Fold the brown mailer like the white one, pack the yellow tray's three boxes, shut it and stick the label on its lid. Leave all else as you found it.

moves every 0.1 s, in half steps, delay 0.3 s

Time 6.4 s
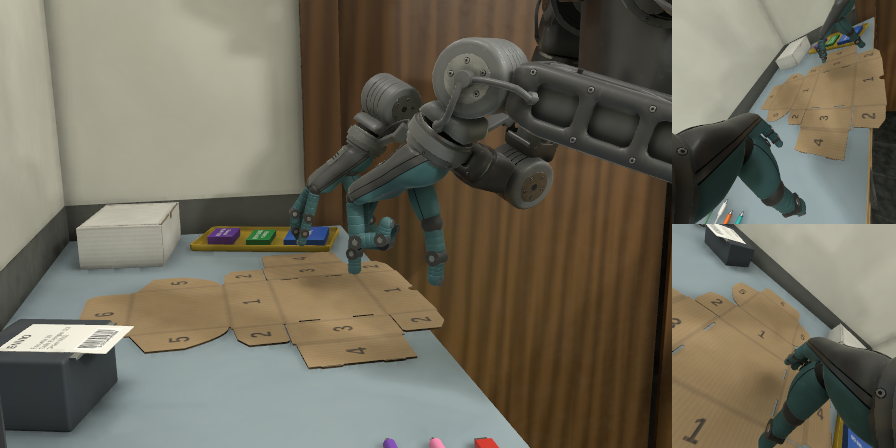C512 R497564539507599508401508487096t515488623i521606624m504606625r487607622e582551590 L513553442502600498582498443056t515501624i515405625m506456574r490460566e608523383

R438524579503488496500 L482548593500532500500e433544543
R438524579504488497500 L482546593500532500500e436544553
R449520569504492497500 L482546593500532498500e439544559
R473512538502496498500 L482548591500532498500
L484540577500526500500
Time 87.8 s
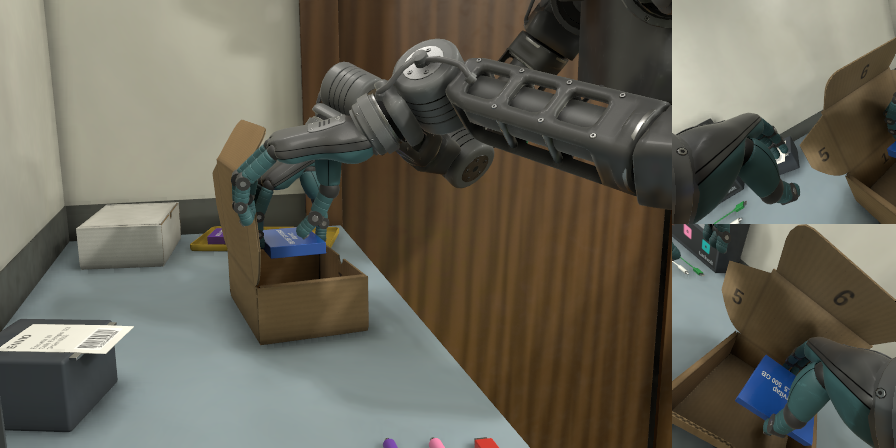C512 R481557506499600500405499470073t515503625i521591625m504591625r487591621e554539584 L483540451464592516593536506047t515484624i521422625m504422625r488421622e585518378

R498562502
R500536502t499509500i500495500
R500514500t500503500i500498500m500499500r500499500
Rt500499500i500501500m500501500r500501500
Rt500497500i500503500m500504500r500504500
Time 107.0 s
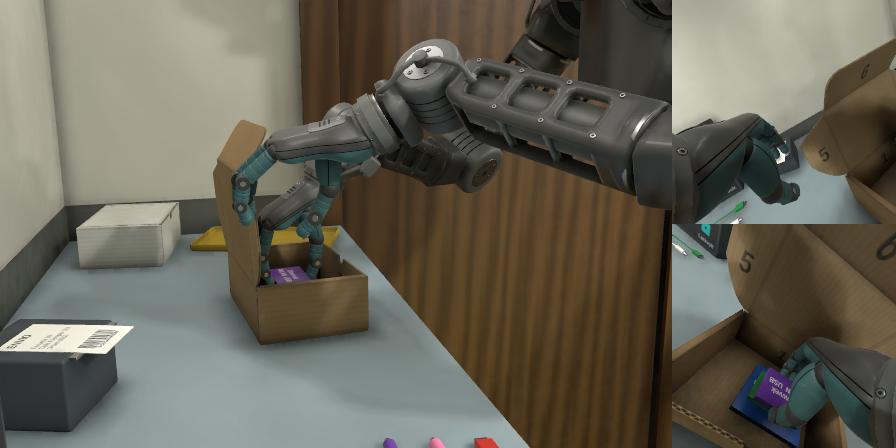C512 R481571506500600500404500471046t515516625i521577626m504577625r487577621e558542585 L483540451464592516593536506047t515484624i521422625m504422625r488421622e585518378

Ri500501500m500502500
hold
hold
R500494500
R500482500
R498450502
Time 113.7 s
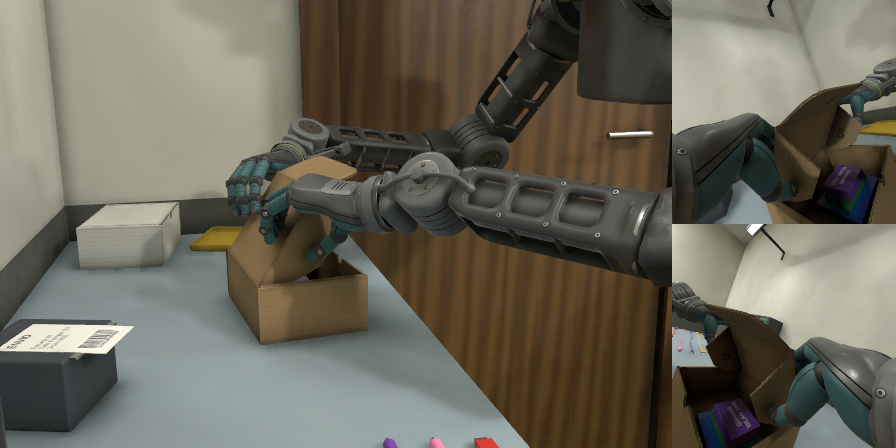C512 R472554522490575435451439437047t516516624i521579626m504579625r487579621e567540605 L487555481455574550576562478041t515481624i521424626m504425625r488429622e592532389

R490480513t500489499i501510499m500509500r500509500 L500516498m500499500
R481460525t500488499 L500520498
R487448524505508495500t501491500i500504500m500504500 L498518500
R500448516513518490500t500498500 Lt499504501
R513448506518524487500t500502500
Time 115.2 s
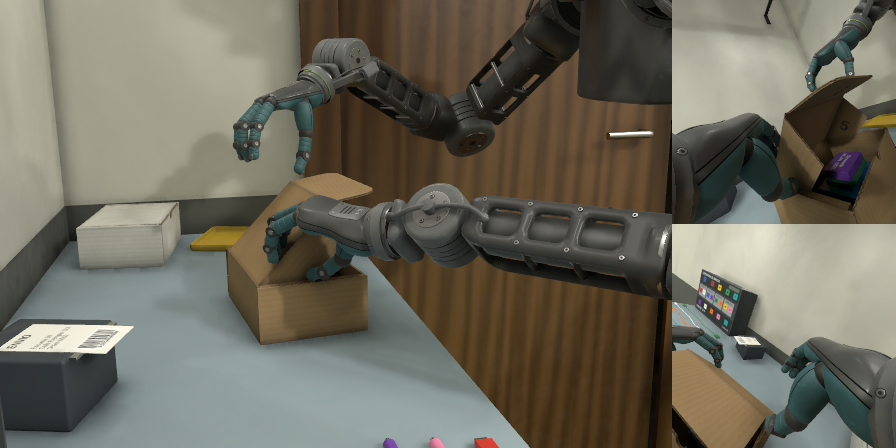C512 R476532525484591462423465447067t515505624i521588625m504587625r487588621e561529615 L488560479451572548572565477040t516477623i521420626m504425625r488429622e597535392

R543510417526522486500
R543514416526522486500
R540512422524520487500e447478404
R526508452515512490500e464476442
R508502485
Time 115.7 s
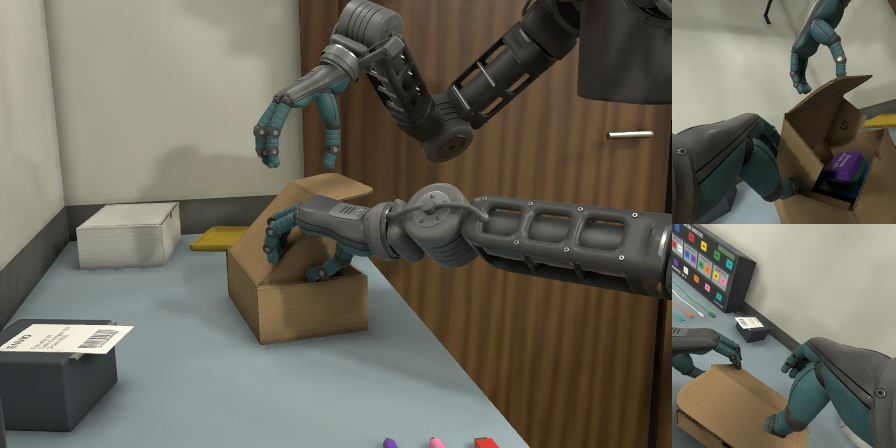C512 R488530507493599488408489462067t515505624i521588625m504587625r487588621e546529595 L488560479451572548572565477040t516477623i521420626m504425625r488429622e597535392

hold
R500500502500500500500
hold
R500504502
R503522504500498500500e502498516 L498516502
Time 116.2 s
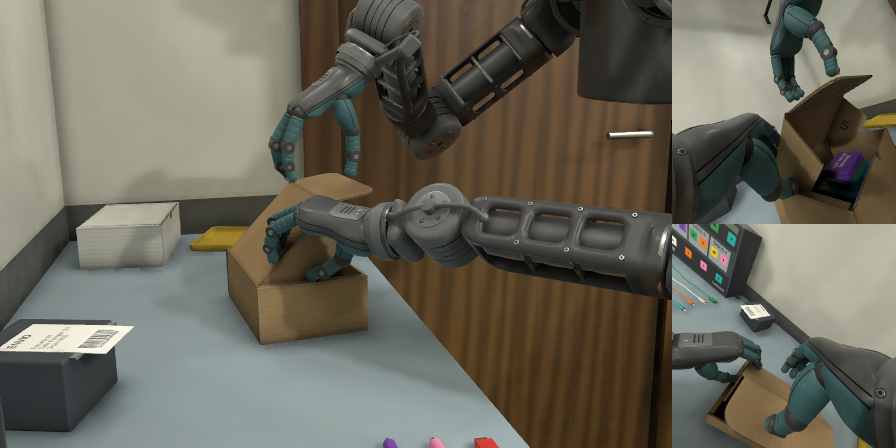C512 R493532496500600500405500470067t515505624i521588625m504587625r487588621e539526582 L488560479451572548572565476040t516477623i521420626m504425625r488429622e597535392

R507544505e509504523
R507554505500498500500
R502554502t500501501 L499516504
R490550499497498506500
R477544495496500515500t500503501
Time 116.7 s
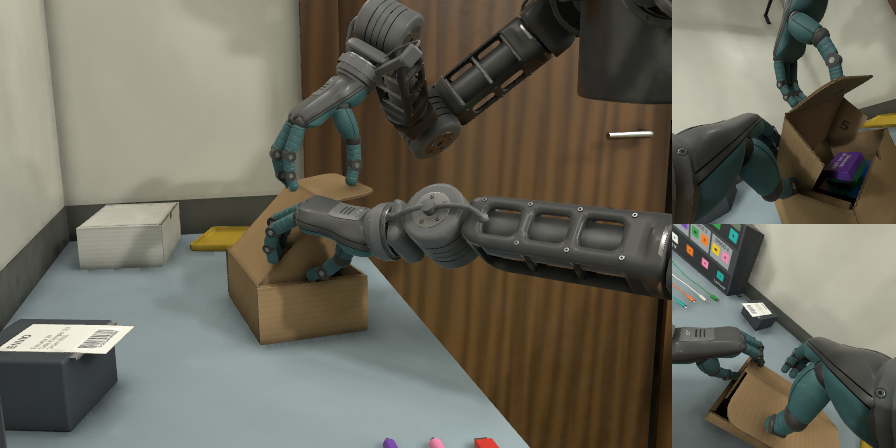C512 R494535496499600500405499470067t515505624i521588625m504587625r487588621e540526585 L488560479451572549572565476040t517477623i521420626m504425625r488429622e597535392

R465536493495500521500
R458524489493500523500t500507500
R471512494t501509500
R488506498497500506500t501511500
Rt501510500
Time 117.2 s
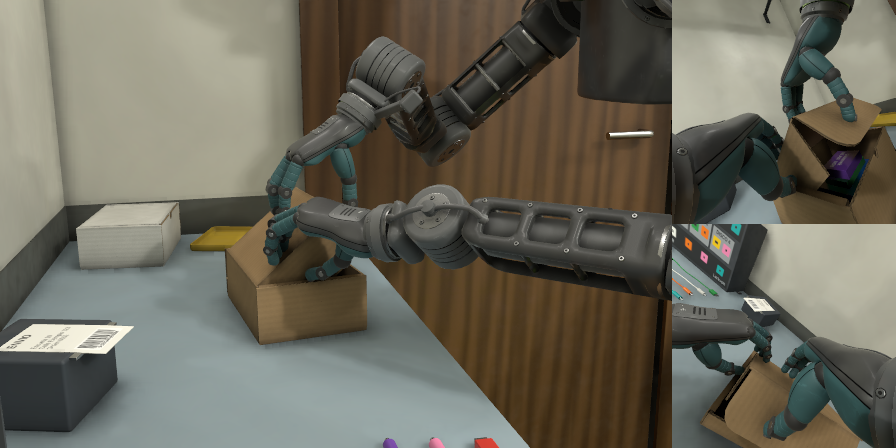C512 R490548495492600498405491469072t514500624i521588625m504587625r487588621e544530588 L488560479451572548572565476035t516474623i521423626m504425625r488429622e597535392

Rt501510501
hold
Rt502509501
Rt502508500
hold
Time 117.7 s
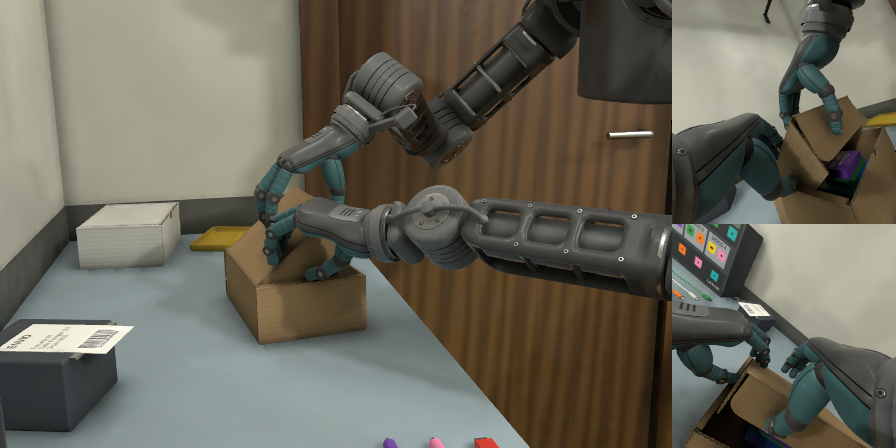C512 R487550494485599495406484469068t514505624i521588625m504587625r487588621e545531588 L488560479451572548572565476036t516474623i521422626m504425625r488429622e597535392

R498500500500500502500
R501512504497500508500 L500514502
R505526509496498515500
R512534511494498517500t501505500 L500514502
R515532508494500517500t500498501i500505500m500505500r500505500 L498512500
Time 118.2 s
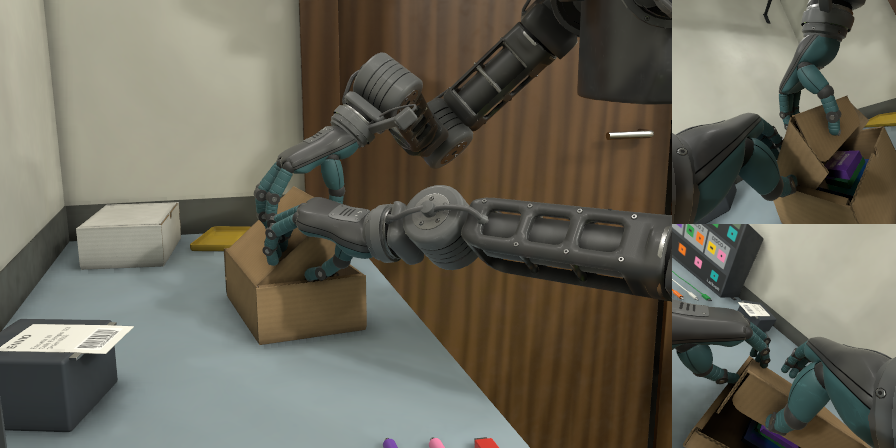C512 R487550494485599495406484469065t515508624i521588625m504587625r487588621e545531588 L487560479451572548572565476036t516474623i521422626m504425625r488429622e597535392

R519526506499500504500t500496501 L499496494t498510502i500502500m500499500r500498500
R519522508503500490500t500495500m500504500e503500506 L500476484t498512502i500499500m500497500r500493500
R517518506506500481500t500497500 L505460459t498512501i500496500m500495500r500490500
R517520506506500481500 L512454436
R517526506506500485500t500503500r500496500 L515458419
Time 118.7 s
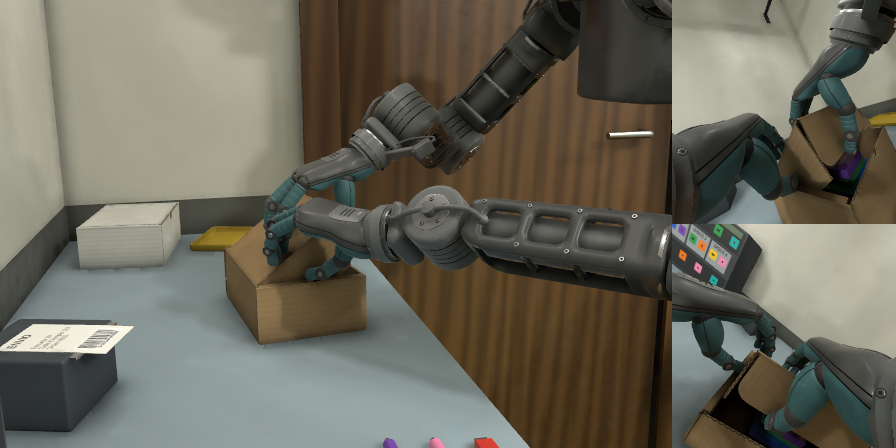C512 R489557496474596492409473469072t516506625i521593625m504592625r487592621e552535594 L488560479451573548572565476036t517475623i521424626m504424625r488429622e597534391

R517532506505500489500t500507500i500494501m500495501 L510464412t500492500i500507500m500506500r500507500
R513530504t499507500i500493501r500501500 L490482413494490503500t500487500i500512500m500512500r500512500
R508524503r500498500 L467502418489478506500t500488500i500513500m500512500r500513500
R504520503 L446520427487472508500t500496500i500506500m500505500r500506500
R504518503t500506500i500495500m500494500 L437528434487472508500t500498500i500503500m500504500r500504500
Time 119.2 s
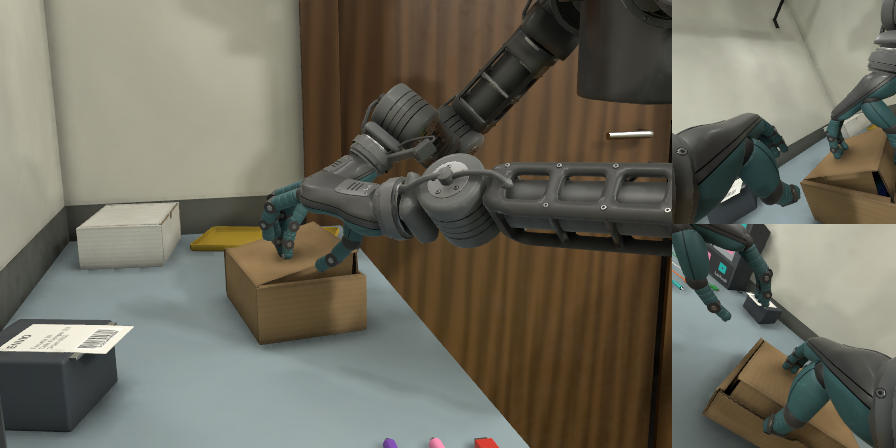C512 R493561497484599495407484468077t516505625i521595625m504598625r487590621e551535594 L490550461451573548573565477049t515485624i521422626m504421625r488421622e602519378

Rt500504500i500496500 L433534436485470506500t501500500m501500500e483554539
R504510503t500502500i500497500m500495500 L431534437485470506500t501494499i500505499m500502500e478556545
R504490503t500501500 L430534441485470508500t500497500i500501500m500502500e475562556
R502470512i500498500 L431538449487474508500t500493499i500504499e471566567
R490460544t500498500m500498500r500501500 L429544467493482511500t500502500i500499500m501500500e464566577
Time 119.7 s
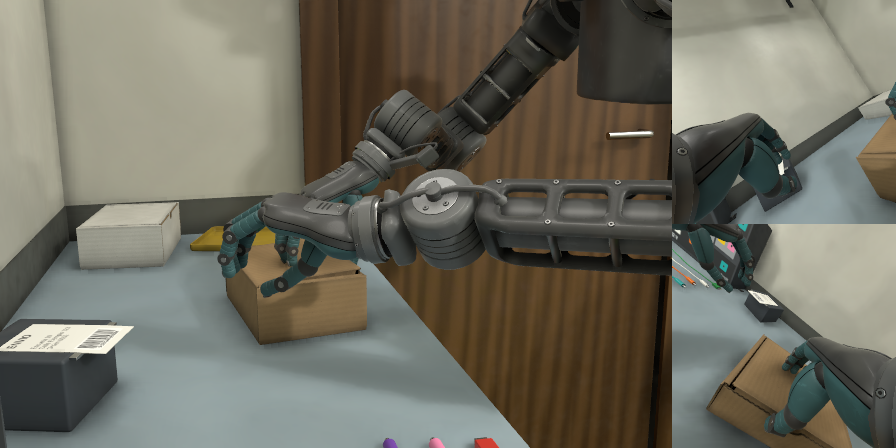C512 R494563497484599495407483468075t515505625i521593625m504597625r487588621e552535594 L476555441438574527573566485026t515474624i521434626m504433625r488434622e603526384

R478464580500502498500t500495500i500503500m500501500r500504500 L430544487498492514500t500502500i500498500m500501500
R473470600t500494500i500503500m500502500r500506500 L456530504501500510500
R475474602i500503500r500505500e519464582 L486512504501500504500
R475476598
R476478592t500499500 L502500498m500499500
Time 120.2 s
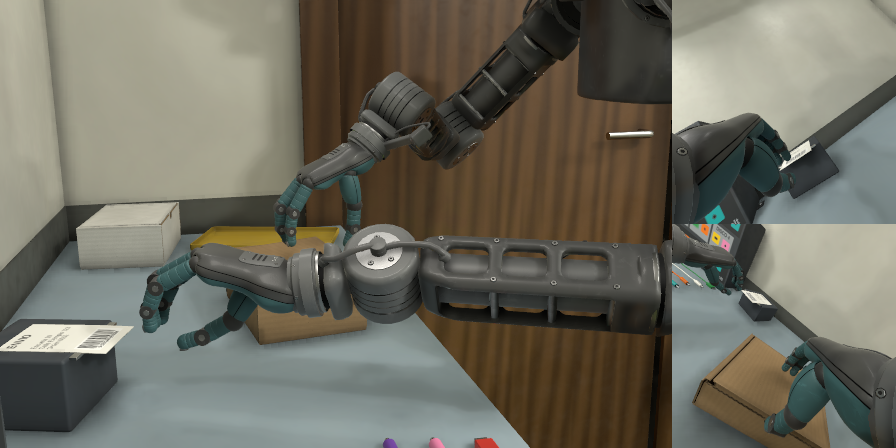C512 R492556506486599496406485468073t515504625i521591625m504593625r487590621e552532601 L456565429428569508569572493021t515471624i521436625m504434625r488435622e594542401

R484486561
hold
R500500498
hold
L496500503
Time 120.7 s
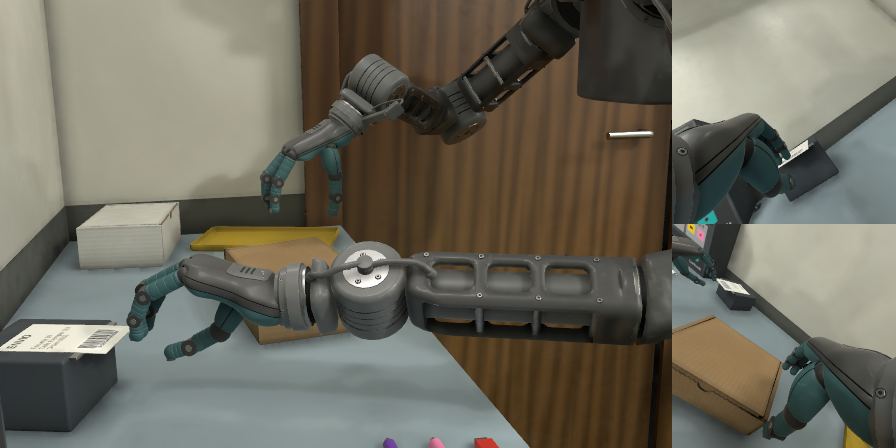C512 R486550530486599496406485469080t515500625i521594625m504594625r487594621e558524619 L454566430427568509568573493022t515472624i521435625m504435625r488435622e593544404

L478502503
R500500500 L458502504t500496500i500504500m500504500r500504500
L452498504
L460498505
L472502504t500497500i500502500
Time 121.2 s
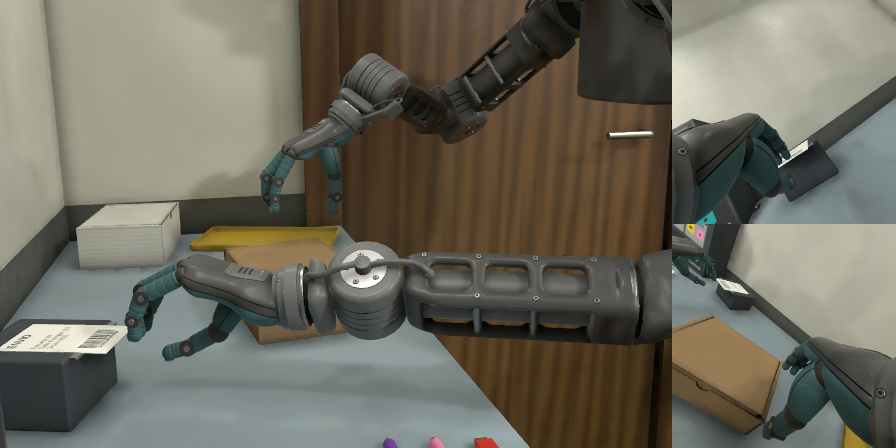C512 R486550530486599496406485469080t515499625i521594625m504594625r487594621e558524619 L453567430427568509568573493023t515472624i521435625m504434625r488435622e591544404

L478500501i500504500m500505500r500506500
L484496500t500497500i500505500
L490494501t500497501i500505500m500505500r500506499
L496496501i500505500m500505500r500506499
L498500500t500496500i500505500m500505500r500505500
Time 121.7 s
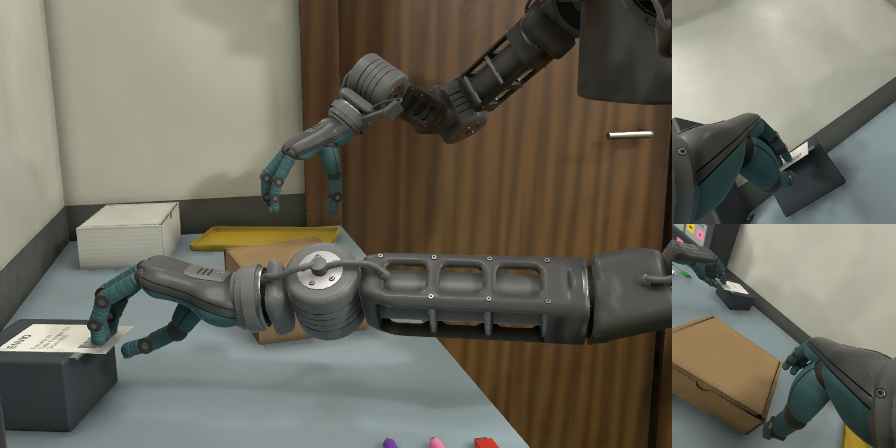C512 R486550530486599496406485469080t515499625i521594625m504594625r487594621e558523619 L443566431427568509568573493012t515467624i521440625m504439625r488440622e582544406

Lt500494500i500505500m500505500
Lt500495498i500502499m500501499r500503500
Lt501489496i499504498m500502498
Lt501484494i499506497m500504497
L500500500i499507497r500503499
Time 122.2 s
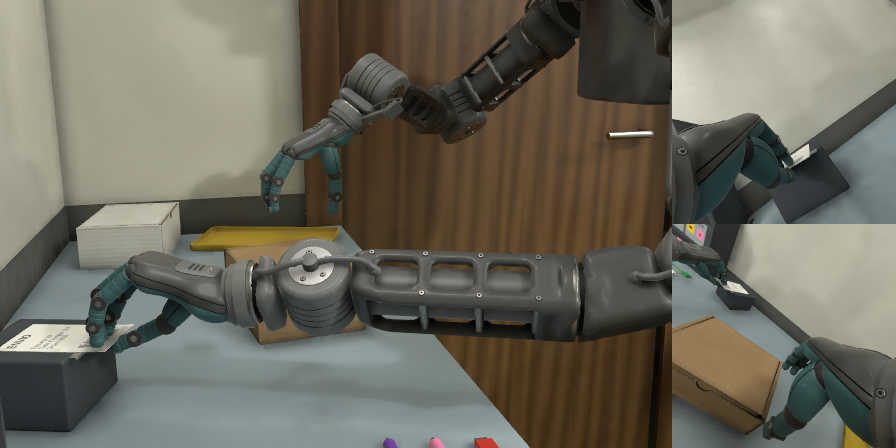C512 R486550530486599496406485469080t515499625i521594625m504594625r487594621e558523619 L442565431427568509567573493004t515465625i521447626m504446626r488449622e580544405

L502490500t501485495m501504498
L504478499i500507497r501504498
L512462498502500500500t501489496i500508497r501505498
L524450499500500502500m500504499
L532444498501500504500i499509497r501500500
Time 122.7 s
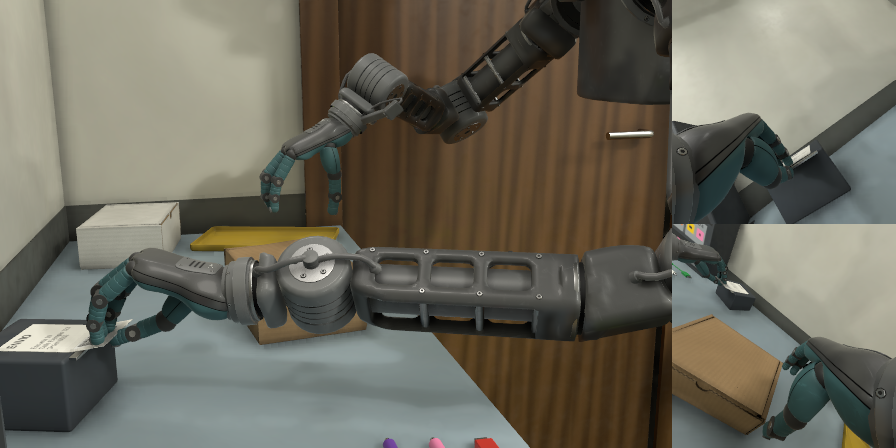C512 R486550530486599496406485469080t515499625i521594625m504594625r487594621e558524619 L442564432427568508567574493000t515460624i521447625m504446625r487449622e580544405

L536442497501502506500i499508497r500500501
L548440496501502506500
L560444496501502506500
L566452507501504504500
L562460524501508504500
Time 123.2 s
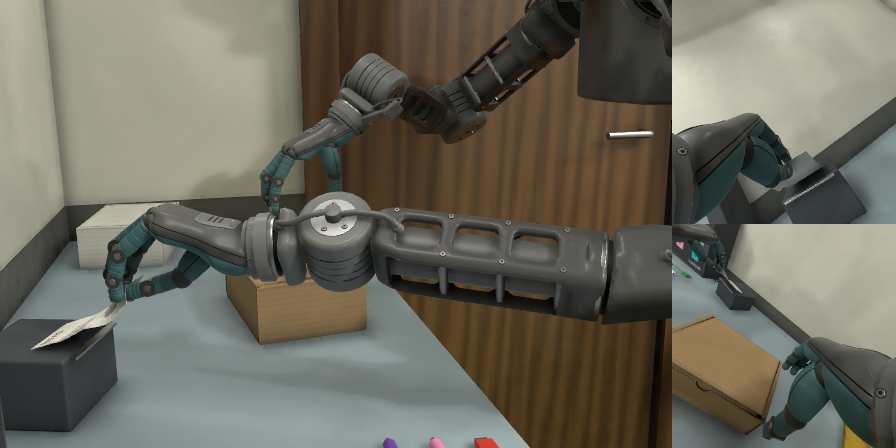C512 R486550530486599496406485469080t515499625i521594625m504594625r487594621e558523619 L447553431426566509566575493000t515459623i521448625m504447625r488453621e586540398

L550474542501520504500
L536488556500532502500
L527494567500538502500
L524498573502538502500
L523500578502538502500
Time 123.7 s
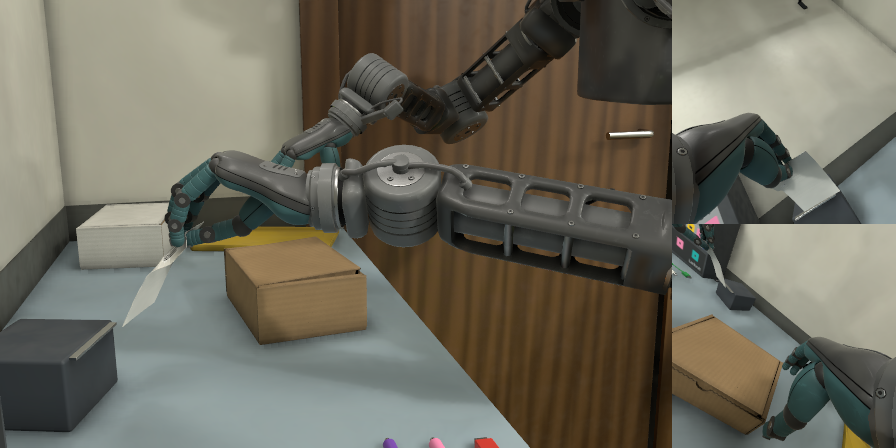C512 R486550530486599496406485469080t515499625i521594625m504594625r487594621e558523619 L463540435424563515562578489000t515459623i521448625m504447625r488453621e598534391

L523502578500538500500
L522500576500538500500
L522498574500538500500
L522500576502538500500
L522500576502538500500t502491497m500504497
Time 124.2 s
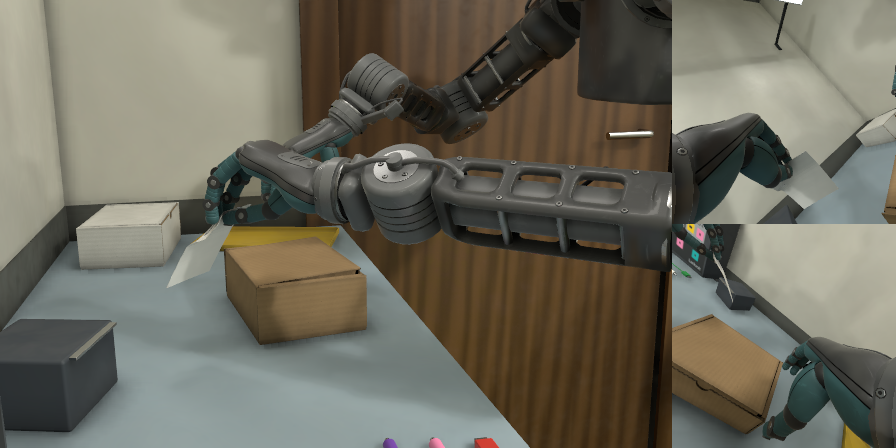C512 R486550530486599496406485469080t515499625i521594625m504594625r487594621e558524619 L470539455432562540553579469000t515459623i521448625m504447625r488453621e592525382

L520500576500538502500
L520498576500538502500e436484507
L521498578500538500500
L523500580500538500500
L521500578500538500500
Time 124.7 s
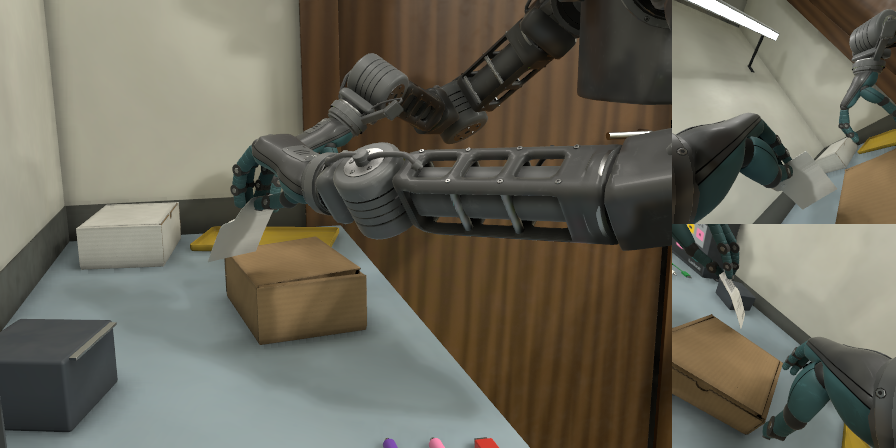C512 R486550530486599496406485469080t515499625i521594625m504594625r487594621e558524619 L476539474448561560541579455000t515459623i521448625m504447624r488453621e577517378

L520500572502536500500
L512500547500522500500
L506500517500508500500
hold
hold
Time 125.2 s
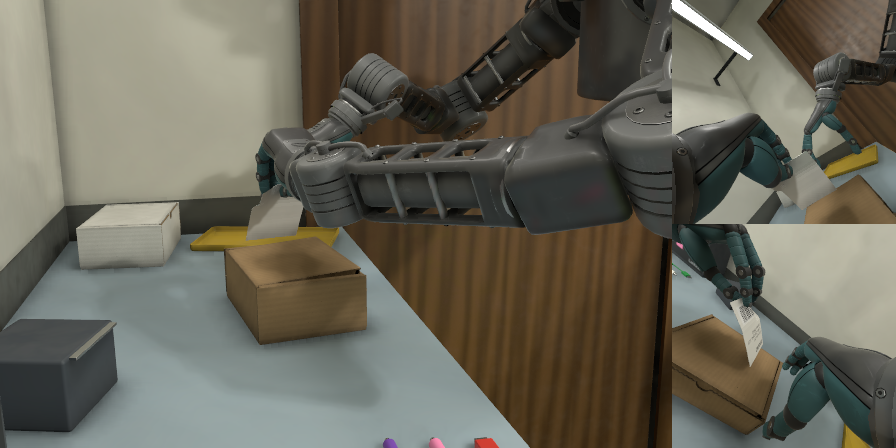C512 R486550530486599496406485469080t515499625i521594625m504594625r487594621e558523619 L483539497473560575521580444000t515459623i521448625m504447624r488453621e560515383

L498526500502500502500t502488495i499510495m501504498
L500552498504500501500t504476489i498517491m501508496r500501499
L505558491506500501500t505469484i498521489m501510495
R503502494 L506548481506500501500t505469483
R510514466 L505542477506500501500m500512494r501502499
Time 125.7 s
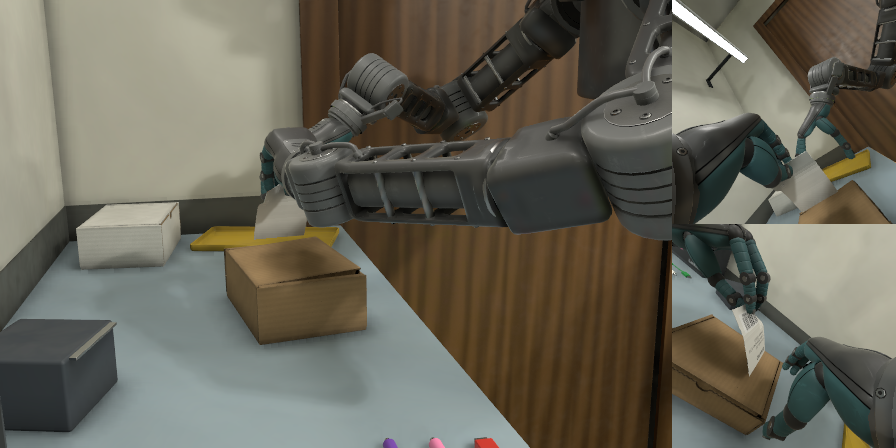C512 R486550530486599496406485469080t515499625i521594625m504594625r487594621e558523619 L484541499475560576519580443000t515459623i521448625m504447624r488453621e559516385

R520528437 L507540477506500501500
R526538424 L509538477504500503500t505471484i498522488r501502499
R525540430 L507534479504500503500m502511494
R516546453 L503522490
R507548477e504514485
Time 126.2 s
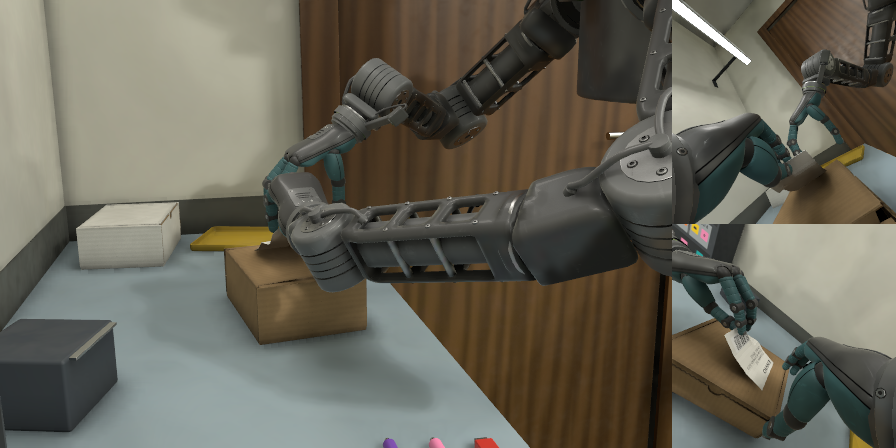C512 R487552525486599496406486469080t515499625i521594625m504594625r487594621e557527614 L485552496475555579518583448000t516457623i521448625m503448624r488455620e565524388

R503538494
R502526500 L500500500t503477489i499518491m502508496
R502518502 Lt501492497i500506498m501503499
R502516502m501500502 Lt500501500i499499500m500499500r500499500
Lt500503500i499497500m499497500r500496500
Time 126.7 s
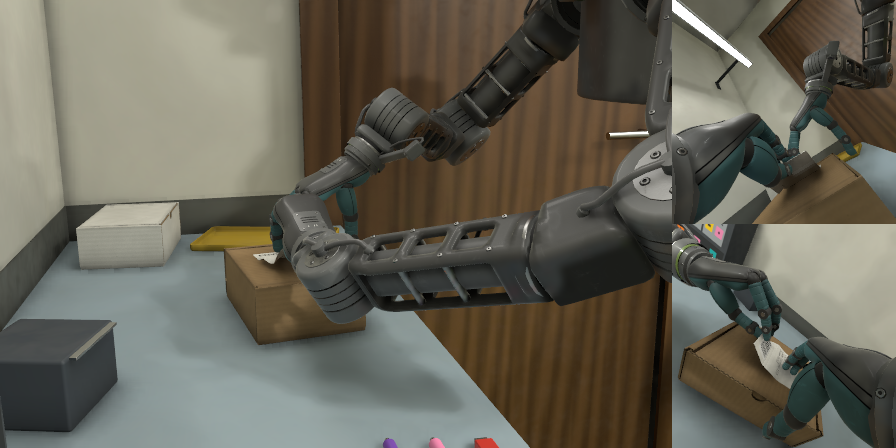C512 R491563512486599495406485469080t515499625i521594625m504594624r487594621e557532606 L487558493474553581517585450000t515457623i520448625m503448624r489456620e567526389

Lt500504500i500495500m499495500r500494500
Lt500515501i500485500m499487500r500480502
Lt500517501i500488500m500488500r499483502
Rm501501502 Lt500516500m501492500r499488501
Lt500511500r499494500
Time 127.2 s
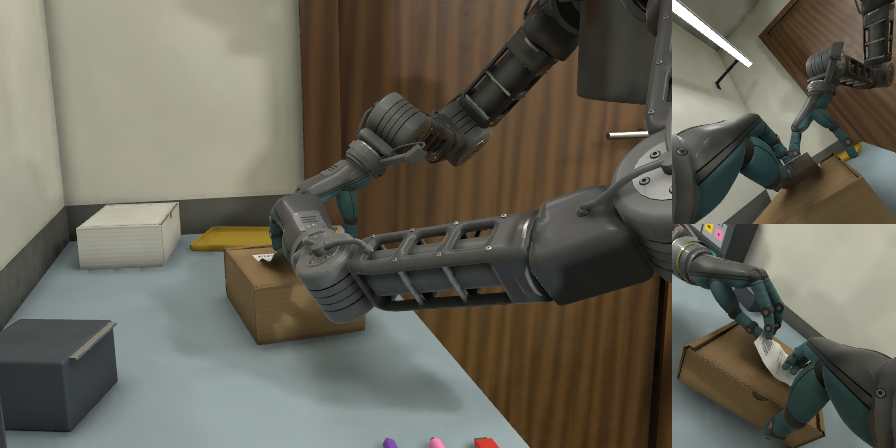C512 R491564512484599495406483469080t515499625i521594625m504594624r487594621e557533606 L486558493474553581517585450001t515460623i520445625m503444625r489453619e567526389

Rm501501503
Lt500503500i501500500r500497500
L503500494t501500500
Rm500502502 L505500489t500498500
L504500485t501497500
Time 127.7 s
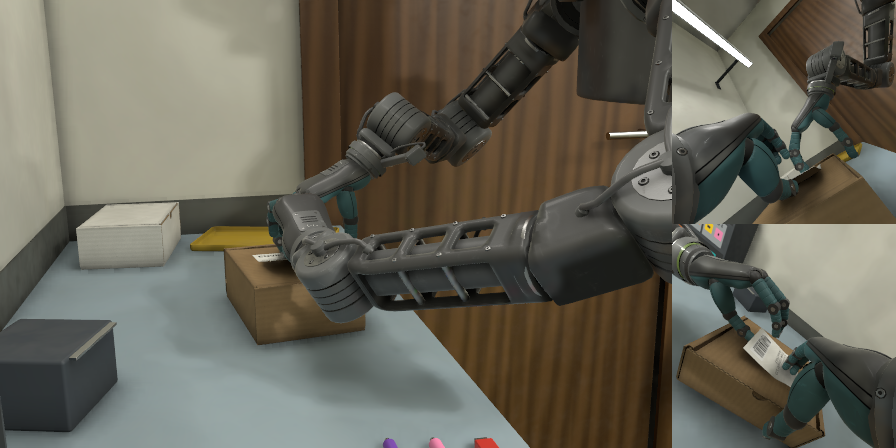C512 R491564512483598495407483469080t515499625i521594625m504594625r487594621e557533607 L486558493474553581517585450032t515480624i520433625m503433625r488434621e567526389

L506500483t501496500
L506498483t501497500
Rm499501501 L506498483t500497500
L506498483t500498500
L509498477t500498500
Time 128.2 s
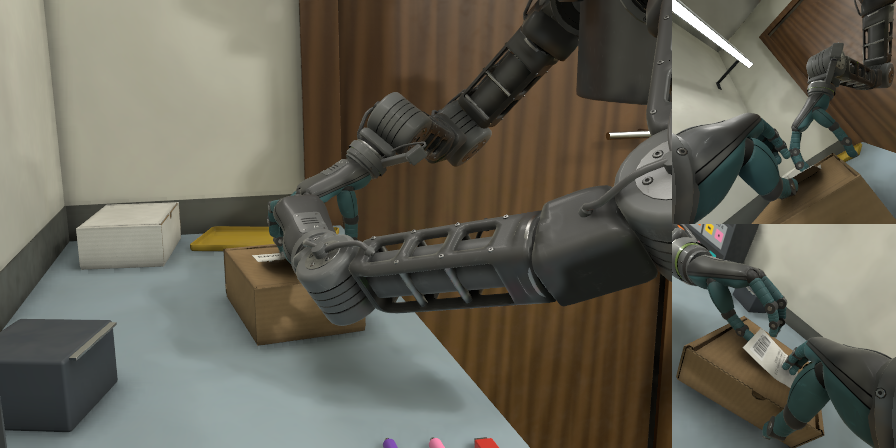C512 R491564512483598495407482469080t515499625i521594625m505594626r487594621e557533607 L487558492474552581517585450030t515478624i521433625m503433625r488432621e568526388

Rm498499501 L516492453
R502516502m498497501 L523486432498500498500t499506500i500493500m501493500r500494500
R505516493 L526474424494500497500t499516500i500482500m501483500r500483500
R508514485m499496501 L526462424487500496500r500486501
R511514476 L528454424483500494500t500510500r500490500
